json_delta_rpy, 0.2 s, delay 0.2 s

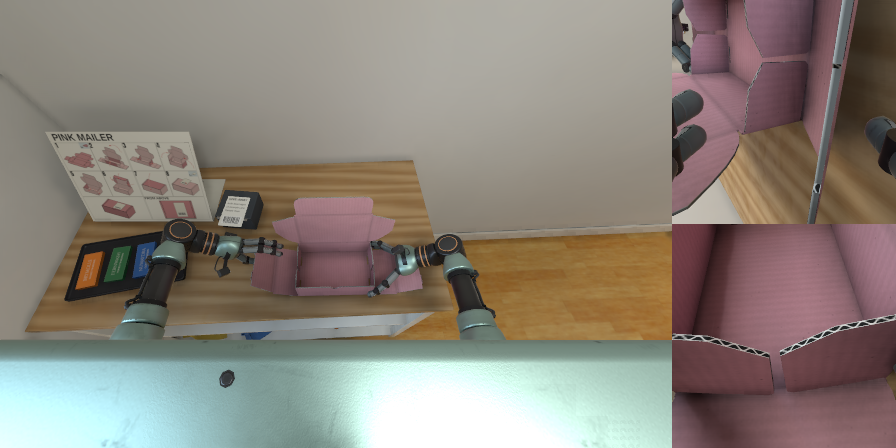R 397 -101 35, 1 86 -50, 100 -1 0, 126, tips 0 -84 141, 12 75 145, -12 74 146. L 409 194 83, 2 -83 -56, -2 56 -83, 96, tips 0 58 145, 12 -55 147, -12 -56 147. Base. Head 0 60. Camera 118 1 770, 50 0 -86, 0 -100 0

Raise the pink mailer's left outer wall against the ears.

{"right": {"thumb": {"thumb_x": 0.0, "thumb_y": 4.9, "thumb_z": 1.0}, "index": {"index_x": 0.0, "index_y": -3.2, "index_z": 0.9}, "middle": {"middle_x": 0.0, "middle_y": -4.7, "middle_z": 0.9}}, "left": {"position": {"x": 0.0, "y": -4.3, "z": -6.2}, "rotation": {"roll": -3.1, "pitch": 0.0, "yaw": 0.0}}}
